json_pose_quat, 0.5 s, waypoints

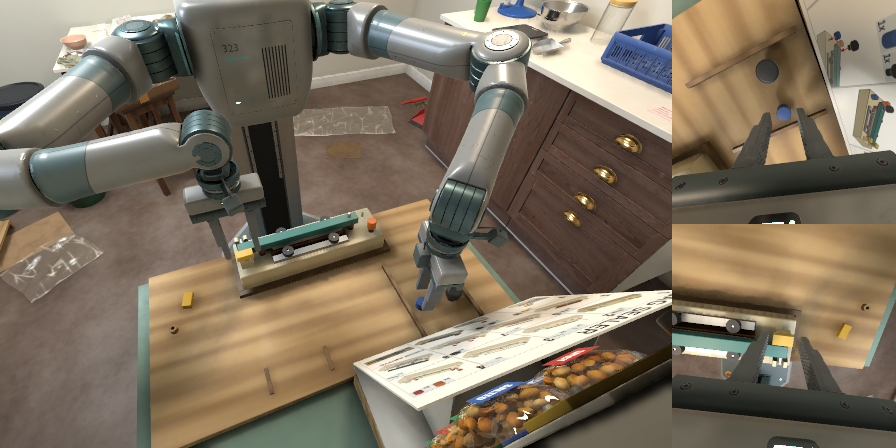R 503 -152 142, 0 0 -100, -2 -100 0, 49. L 702 182 64, 0 0 -100, 96 -29 0, 40. Base. Camera 982 -131 688, -63 25 -73, 36 93 0
{"right": {"position": [0.503, -0.152, 0.142], "rotation": [0.000, 1.000, -0.009, 0.000], "gripper": 0.049}, "left": {"position": [0.702, 0.182, 0.064], "rotation": [0.000, 0.803, 0.596, 0.000], "gripper": 0.040}, "base": [0.000, 0.000, 0.000]}

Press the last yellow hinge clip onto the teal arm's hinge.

{"right": {"position": [0.504, -0.216, 0.154], "rotation": [0.001, 0.924, -0.382, 0.000]}, "left": {"position": [0.702, 0.182, 0.063], "rotation": [0.000, 0.804, 0.595, 0.001]}}
